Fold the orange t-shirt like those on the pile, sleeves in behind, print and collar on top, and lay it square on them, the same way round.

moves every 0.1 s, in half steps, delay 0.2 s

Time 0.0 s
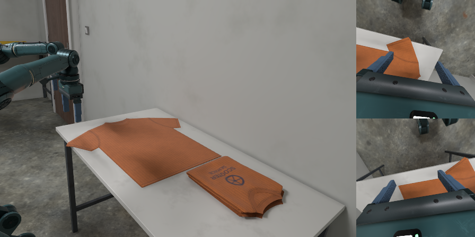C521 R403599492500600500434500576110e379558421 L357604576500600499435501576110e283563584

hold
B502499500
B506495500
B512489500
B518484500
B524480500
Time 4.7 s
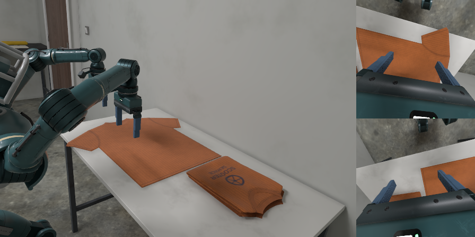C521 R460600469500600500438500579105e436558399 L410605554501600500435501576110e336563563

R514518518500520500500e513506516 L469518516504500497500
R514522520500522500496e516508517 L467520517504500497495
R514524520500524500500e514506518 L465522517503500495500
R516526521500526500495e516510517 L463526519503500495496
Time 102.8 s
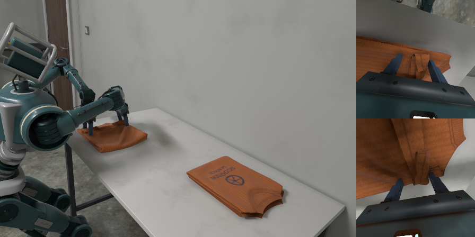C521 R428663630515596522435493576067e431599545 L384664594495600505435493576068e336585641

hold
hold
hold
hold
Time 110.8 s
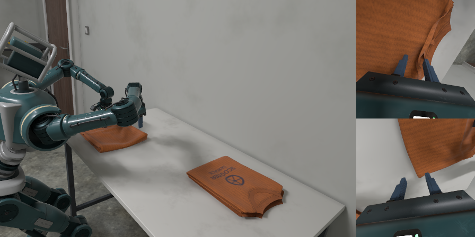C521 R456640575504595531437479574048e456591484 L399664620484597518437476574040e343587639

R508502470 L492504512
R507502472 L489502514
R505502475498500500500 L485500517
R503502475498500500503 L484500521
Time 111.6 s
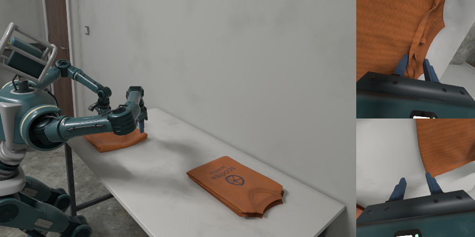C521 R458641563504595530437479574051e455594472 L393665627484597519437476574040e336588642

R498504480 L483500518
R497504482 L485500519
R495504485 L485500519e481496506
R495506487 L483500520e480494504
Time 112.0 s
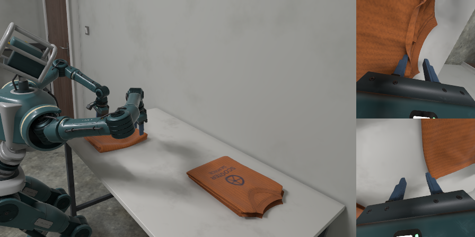C521 R458642559503596529437479575051e454595468 L390665631484597519437476574040e331588644

R493506487e496498489 L483498520
R492506489 L485498519
R495504495500498502500 L492500510
L496500503
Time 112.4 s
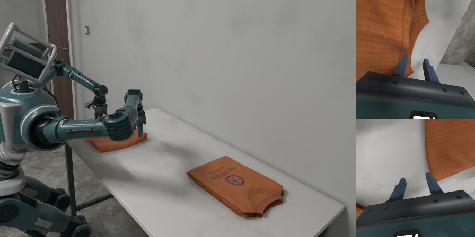C521 R457643556503596529437479575051e453595465 L386665635484597519437476574040e327588645

hold
hold
hold
hold
hold
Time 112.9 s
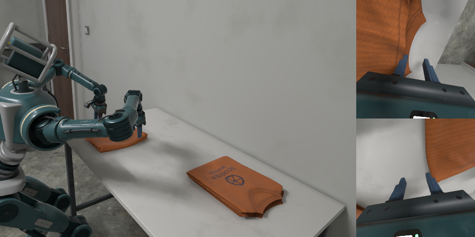C521 R457644556502596529436479574051e453596465 L385665636484597519437476574040e326588646

R491500504 L502492502500500498500
R483502507500498498500 L502482502502500498503
R478504510502498498500 L502476502503500495503
R474504511502498498500 L507474503505500495500
R472504512502498498500 L509474504505498495500
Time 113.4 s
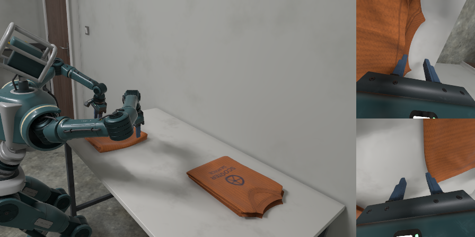C521 R453644557503595530435479573051e454595466 L386662636486597520436476573043e325586645

R470504514504496497500 L509474504503498495500
R469506516504496497500 L509478504505498493500
R466506515502496498503 L513482506507500493503
R464506515504496497500 L517488505509500492500
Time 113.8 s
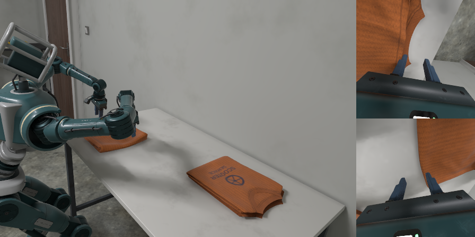C521 R447645560504595532433479571051e454595469 L388656637490597523434476572043e324584645

R463506517504496497500e501488516 L523492502510498490500
R463506517504496497500 L530492496510498488500
R463504517504496497500 L536492495510498488503
R461506518502496500500 L543494492512498488500
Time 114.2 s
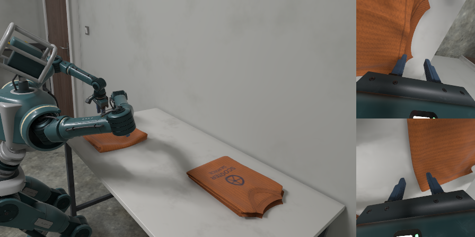C521 R438646564505594534431479569054e455593473 L393654637497595530432476569046e326583644

R461508518502494498500 L549494491512498488500e535488483
R461508518504494497500 L555494487512500488500e543488478
R463506517504496497500 L558494485510500488503e546494477
R463506517504496497500 L566496481510498488500
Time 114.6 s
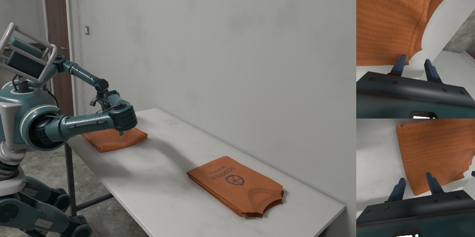C521 R430648568506593536428479566054e455591479 L404652635505592539429476566049e334581640

R463506517504496497500 L569498478510498488500
R464506515504496497500 L571498478512500488500
R466504515504496497500 L571496478510500488500
R466504515 L571498476508498488500e554504461
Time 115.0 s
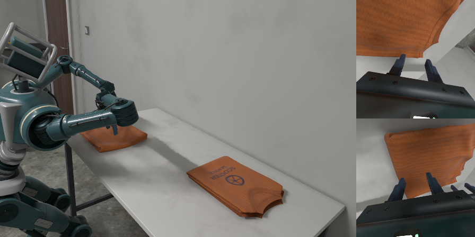C521 R421649571507592538425479563054e455590486 L419651631512588546426477563052e346581634

R468506514502496500500 L569498478510498490504
R472504514504496497500 L565498479508500490500
R476504511 L563500478506500491500
R478504510502498498500e496490521 L557498481507500493500
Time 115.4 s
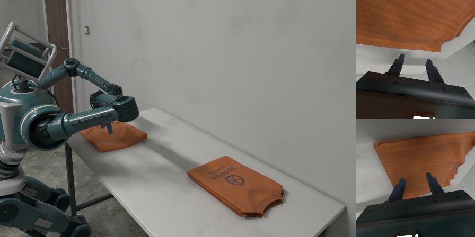C521 R414650574507591540424479561054e455588493 L434651627518583552424478561056e358583625

R481504508502496500500e492490520 L550500484507500495500
R489502504e496498511 L529500490
R496500501500500500500 L507500497502500498500
hold
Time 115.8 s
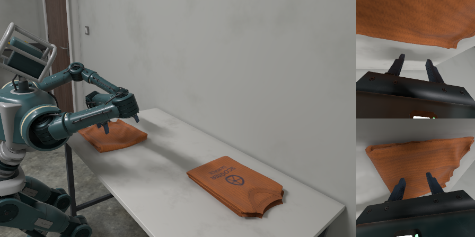C521 R410651576507591542422479559054e454587497 L444651623521580556422479559056e366587618

hold
B500500499
B498498489
B493495472
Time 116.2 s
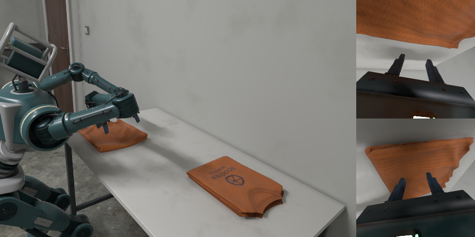C521 R410651576507591541422479560054e454587497 L444651623521580556422479559056e366587618

B489491456
B487489447
B487490447
B489492455
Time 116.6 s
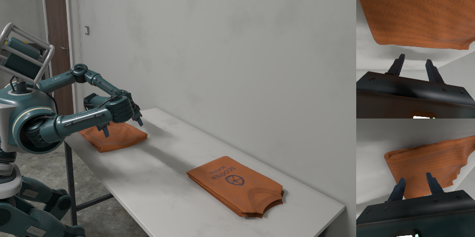C521 R414651564511591540429479567054e451587485 L453651608527580554429479567056e372586612

B494494471
B498498489
hold
hold
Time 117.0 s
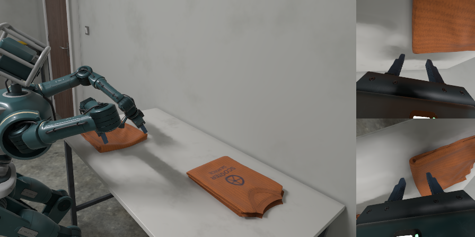C521 R417651549516591539437479575054e443587463 L461651588533580550437479575056e383586600

hold
hold
hold
R501506504 L500506502
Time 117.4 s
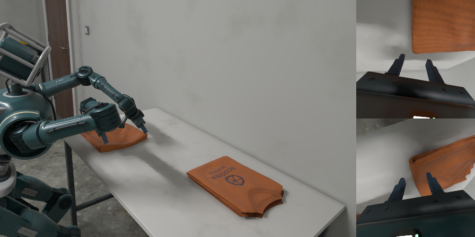C521 R417651550516591539437479575054e443587464 L461651589533580550437479575056e383586601

R501514506500500498500 L503514506
R502520508498500498500 L505520507498500498500
R502522508498500498500 L505522507
R502524508498500498500 L503522507498500498500
R501528506498498498500 L503524506497500496500
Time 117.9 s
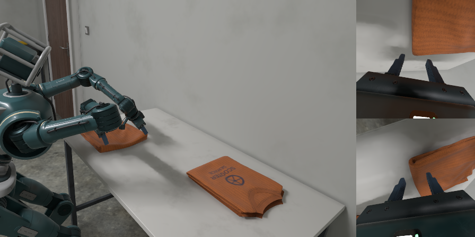C521 R418654551517591538437480575054e444588467 L462654590533580549437480575056e383589602

R503528506 L503528506
R503528504498500498500 L503528504498500498500
R500530502 L502528502
R500530502500500498500 L499528504
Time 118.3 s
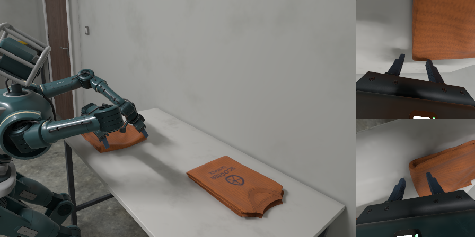C521 R418660552517591537436482575054e445591469 L462659591534580549436482575056e383591603

R500526502 L500526502498500498500
R498524500 L500524500e502506500
R500520500498500500500 L500520500
R500516500 L500514500
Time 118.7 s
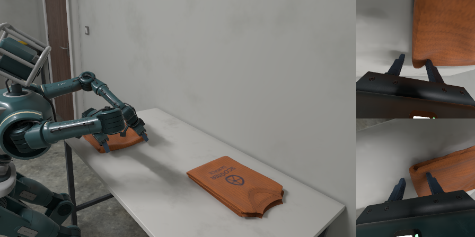C521 R418666553519591536436484575054e446594472 L462665592535581547436484575056e384595604

R500510500 L500510500
R500504500500500498500
hold
hold
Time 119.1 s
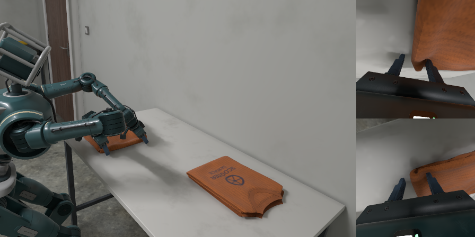C521 R418669553519592535436484575054e446596474 L462668592535581547436484575056e385596603

R498502502500500502495 L498504502500500502494
R497502505503500504489 L496502503500500502488
R497502505 L497502505503500504500
R498502502502500502494 L497502505503500504494
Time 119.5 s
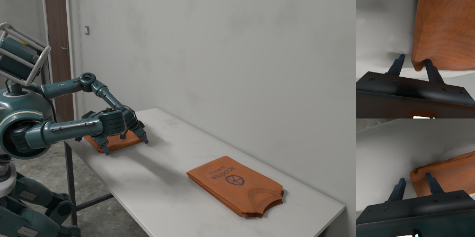C521 R418669554518591536436483575046e446596474 L462668592535581548436483575047e385596603

R497502505502500502500 L495502505
R497502505502500502490 L495502505502500502490
R497500505503500504490 L497502505503500504490
R497502505503500504495 L496502503503500504495
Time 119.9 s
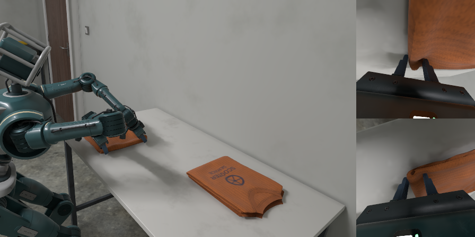C521 R417669554517591538436481575038e446597473 L461668593534580549436481575038e385596603

R497502505 L497504505
R495502505502500502493 L495504507502500502492
R495502505503500504500 L495502507503500504500
R495502505503500504493 L495504505503500504493
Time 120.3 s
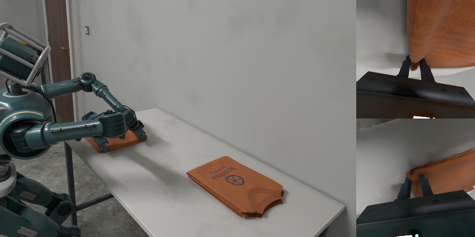C521 R416669555516590540437478574024e446597473 L461668594532580551437478574025e385595603

R495502507503500504500 L495504507503500504500
R495502507503500504500e499500504 L495506507503500504500
Re498496502
hold
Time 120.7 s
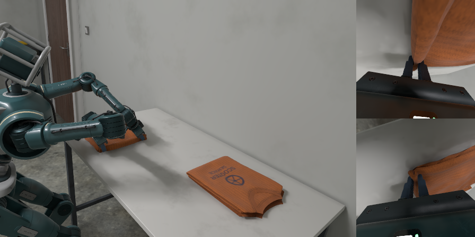C521 R415669556514590542437475574013e447598473 L460668595531579553437475574013e385595603

hold
R500500500 L500502500500500500500
hold
R500502502
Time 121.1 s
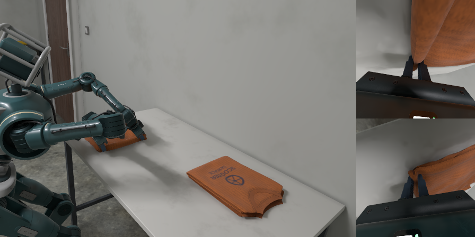C521 R415669557513590543437474574013e446598473 L459668595530579553437474574013e385595603

L500504502
hold
R500502500
R500502500500500500494 L500504500500500500494
R500502500500500500494 L500504500500500500494
R500502500500500500495 L500504502500500500494
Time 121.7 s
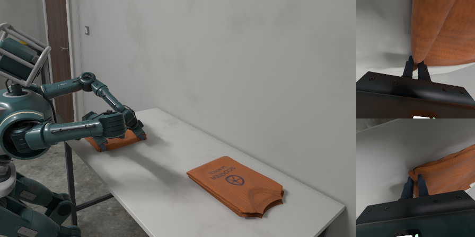C521 R415669557513590543437474574012e446598473 L459667595531579553437474574013e385595603

L500504500498500500495
L500504500498500502495
hold
hold
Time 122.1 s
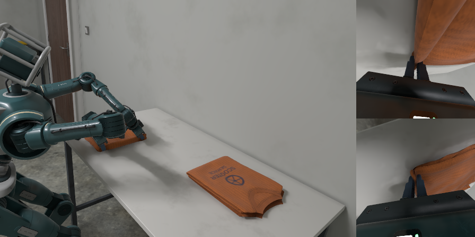C521 R415668557513589543437474573007e446598473 L459667595531579553437475573008e384595603

hold
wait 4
R500494502498500498500 L500494502498500498500
R498482502496500499500 L498482502
R496472503495500497500 L497472505496500499500
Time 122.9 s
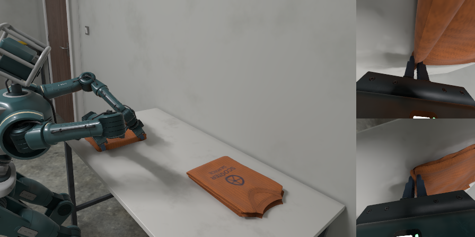C521 R415668557513589543437474573007e446597473 L459667596530579553437475573008e384595603

R495464505495500497500 L497466507495500497500
R495460505495500497500 L495460507495500497500
R495458507495500495500 L495458507495500497500
R493454507493500495500 L495454507495500495500
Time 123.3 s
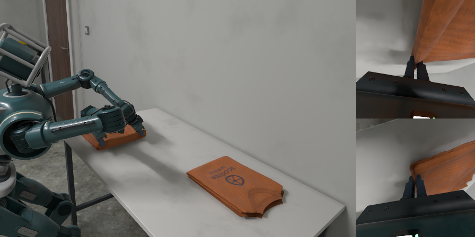C521 R414660558515591540437478574007e445592475 L458659597532580550437479574008e381591607

R493452507493500493500 L494454509493500495500e477470517
R493452507493500493500 L496452509493500493500
R493452507493500493500 L495452507493500493500
R493454507493500493500e481462518 L493454507493500493500
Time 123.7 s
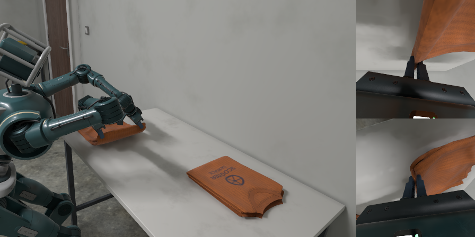C521 R413651559519592535436484575007e442586478 L457650598535581547436484575008e377586610

R493454507493500493500e479462518 L493454507493500493500
R493454507493500493500 L496456509493500495500
R493456507493500495500 L496458509493500495500
R495460507493500495500 L495460507493500493500
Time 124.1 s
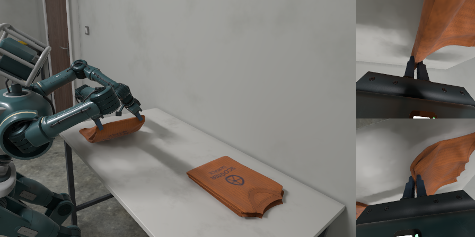C521 R411641561524592530435492576007e438578482 L456640600539582542435492576008e372581614

R495464507493500495500 L495464507495500495500
R495468505495500495500 L497468507495500495500
R497476505495500497500 L497476505495498497500
R498486502 L498486502
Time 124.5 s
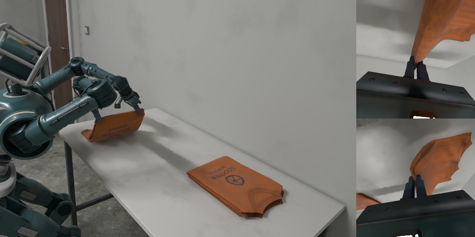C521 R410632562527593526435498576007e435573485 L455631601542582538435498576008e367578617

hold
hold
L500500500500500498500
hold
hold
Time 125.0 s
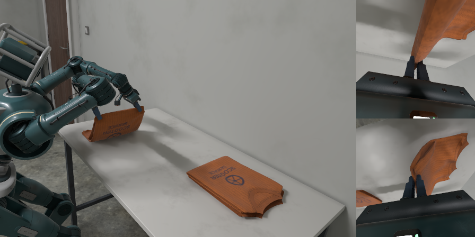C521 R409629563528593524435500576007e433571486 L454629602543582537435500576008e366578618

hold
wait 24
R498488502497500496500 L498488502498500498500
R499474504495500495500 L499474504495500497500e487488505
R497464505495500495500 L497464505493500493500e483484505
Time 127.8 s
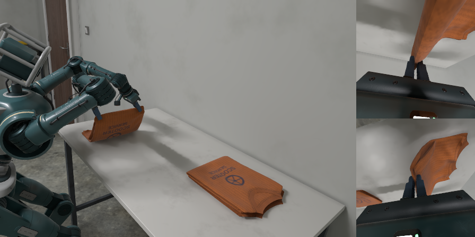C521 R409629563528593524435500576007e433571487 L454629602543582537435500576008e365577619

R496460503493500493500 L499460504493500493500
R495456505491502494500 L497456505493500493500
R495452507491500494500 L497454507493500493500
R497452507493500493500 L497452507490500492500
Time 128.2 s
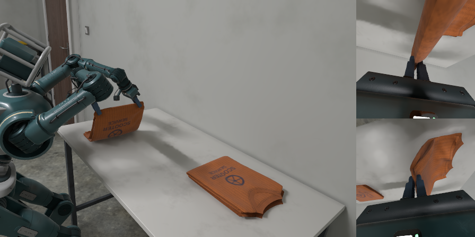C521 R409621564532593519435507576007e428566489 L454621603547582533435507576008e361575620

R497454507492500491500e472474514 L497452507490500492500
R497456507492500491500e470474514 L497454507493500493500
R497458505493500493500 L497458505493500493500
R496464503493500495500 L499464504493500495500
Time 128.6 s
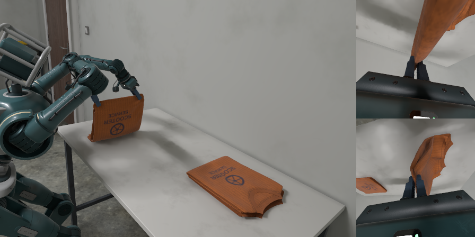C521 R408611565538592514436515575007e423561492 L453610604551581528436515575008e357573622

R498472502495500495500 L499472504495500495500
R498484502 L500484502
hold
hold
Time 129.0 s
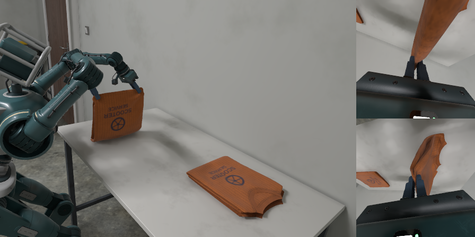C521 R407604566541591510436521574007e419559494 L452603605555580524436521574008e355572623

hold
hold
R500498500498500500500
hold
R500492500e498490498 L500492500e498488498
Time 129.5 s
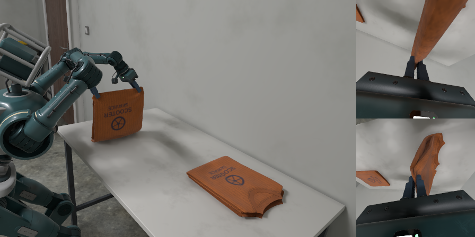C521 R407603566541591510436521574007e419559494 L452603605555580524436521574008e356572623

R500478500e500476498 L500478500e498474498
R500464498e500464500 L500462500e500462498
R500454498e500458498 L500454500e500458498
R500448500e498456498 L500448500e502458498
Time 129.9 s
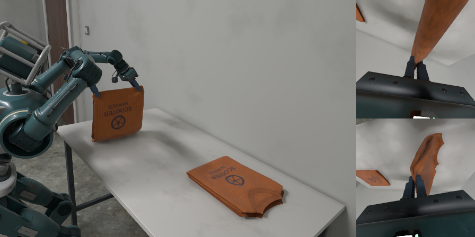C521 R407601566541591509436521574007e419556494 L452600605555580524436521574008e355569623

R500454500e498458500 L500452500e500458500
R498458500e500460500 L500458500e500458500
R500460500e500460500 L500460500e500460500
R500462500e500460500 L500462500e500462500
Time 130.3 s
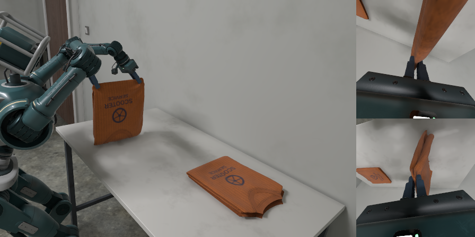C521 R407589566541591509436521574007e418544494 L452588605554580524436521574008e355557622

R500462500e500460500 L500462500e500462500
R500460500e500460500 L500462500e500462500
R500460500e500460500 L500462500e500462500
R498466498e502462500 L500466500e500462502
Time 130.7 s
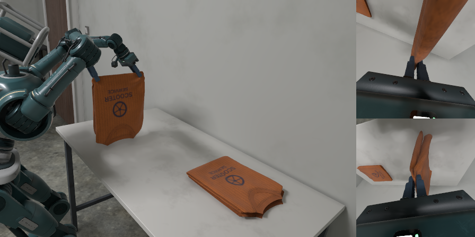C521 R407580566541591509436521574007e418536494 L452580605555580524436521574008e355549622

R498478498e504466499 L500476500e501468504
R500490500 Le500484502
hold
hold
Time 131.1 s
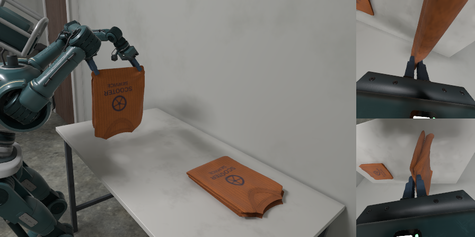C521 R407574566541591510436521574007e419530494 L452573605555580524436521574008e355543623

hold
hold
hold
hold
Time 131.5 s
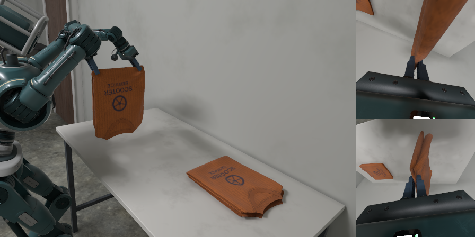C521 R407574566541591509436521574007e419529494 L452573605555580524436521574008e355542623

hold
hold
hold
hold
